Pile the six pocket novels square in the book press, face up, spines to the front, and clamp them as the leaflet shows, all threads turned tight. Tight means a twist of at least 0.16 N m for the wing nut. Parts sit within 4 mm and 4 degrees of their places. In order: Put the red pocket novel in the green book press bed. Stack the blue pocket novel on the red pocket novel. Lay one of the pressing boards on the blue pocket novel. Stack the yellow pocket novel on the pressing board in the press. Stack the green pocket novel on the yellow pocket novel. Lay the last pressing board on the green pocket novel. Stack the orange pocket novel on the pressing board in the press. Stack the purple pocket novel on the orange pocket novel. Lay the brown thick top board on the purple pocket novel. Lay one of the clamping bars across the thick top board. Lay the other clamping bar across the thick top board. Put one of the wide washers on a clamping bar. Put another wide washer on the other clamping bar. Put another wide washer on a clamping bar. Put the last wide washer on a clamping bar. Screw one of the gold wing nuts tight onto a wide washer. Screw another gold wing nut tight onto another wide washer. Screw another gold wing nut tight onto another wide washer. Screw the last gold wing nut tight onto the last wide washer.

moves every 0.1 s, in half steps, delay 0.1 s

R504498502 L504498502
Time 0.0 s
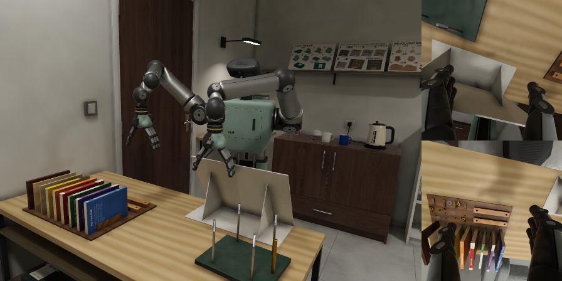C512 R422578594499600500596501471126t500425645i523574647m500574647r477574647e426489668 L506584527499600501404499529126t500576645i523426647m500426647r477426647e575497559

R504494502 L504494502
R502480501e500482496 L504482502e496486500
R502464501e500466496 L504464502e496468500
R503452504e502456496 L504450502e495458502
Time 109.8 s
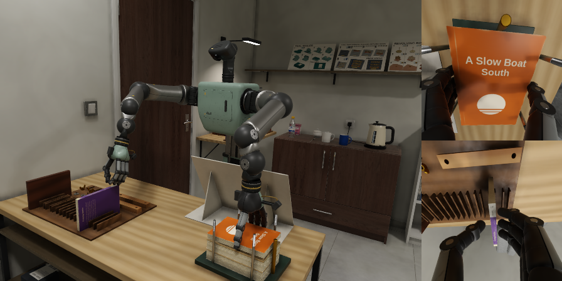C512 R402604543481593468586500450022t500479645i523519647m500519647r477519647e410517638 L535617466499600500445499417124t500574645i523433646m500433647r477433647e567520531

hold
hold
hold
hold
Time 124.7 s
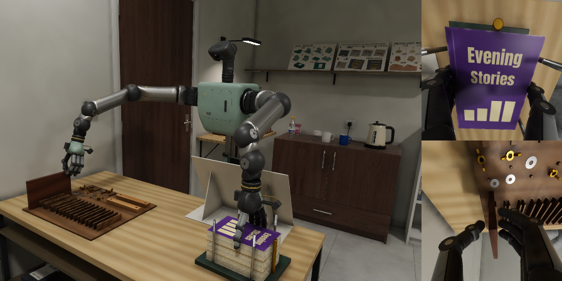C512 R334613590481593468587500450022t500479644i523518647m500519646r477519647e392522671 L534616464499600497445497417126t500572646i523428647m500428647r477428647e566520531

R503496504500500500500t500504500i500495500m500495500r500495500 Lt500501500
R501498503t500504500i500496500m500495500r500495500 Li500500501m500501500r500501500
Rt500504500i500496500m500495500r500495500 Lt500500501i500499500m500500499r500500501
Rt500499500i500495500m500499500r500495500 Lt500503499i500497498m500497498r500497498
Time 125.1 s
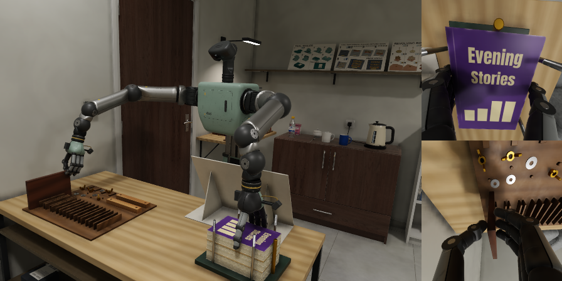C512 R334613590481593468586500450013t500483645i523512646m500514647r477514647e392522671 L534616464499600497444497417126t500575645i523427647m500427647r477427647e566521531

Rr500500499 Li500497498m500496498r500496498
Rt500499500i500496500r500500499 Lt500503498i500497498
Ri500495500 Lt500502499i500499499m500499500r500498499
Rt500504499i500498499m500497499r500497499 Li500499500m500499500
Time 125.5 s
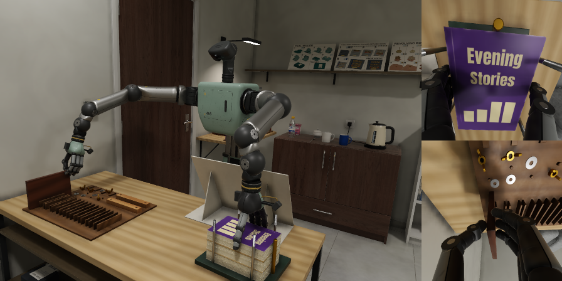C512 R334613590481593468587500450014t500482645i523508646m500514647r477513646e392522671 L534616464499600497444497417126t500578644i523424645m500424645r477423645e566521531

Rt500515494i500494497m500491497r500491497
Rt500524488i500490494m500486494r500486494 Li500499500
Rt500526486i500489494m500485493r500485494
R503484504i500492496m500484493r500484494 L501482503t500502499i500498499m500498499r500498499
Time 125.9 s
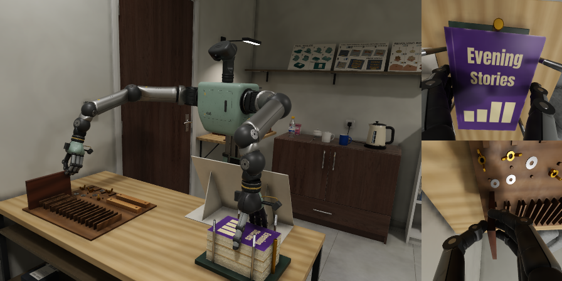C512 R334613590481593468587500450010t500485644i523500643m500513647r477512646e392522671 L534616464499600497444497417126t500579643i523423645m500423645r477423645e566521531

R503460504t500523488 L503452504i500498498
R502434505i500499500m500483493r500483493 L502422505r500498499
R505410509500502500500 L502402505t500501499
R509396513 L492400516504496500500m500499499
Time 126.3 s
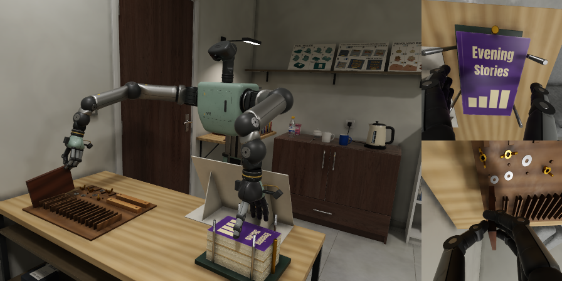C512 R334603590481593468587500450009t500487643i523495640m500513647r477513647e392518672 L534605464499600497444497417126t500581643i523421644m500421644r477422644e568516532

R510392516499500502500 L476410535508490502500
R526406510496484505500 L458432555514482503500e470460507
R557430501490460511500i500499500m500479491 L443458572521476503500e467464508
R580454492485442517500 L434474581522474504500e468472507
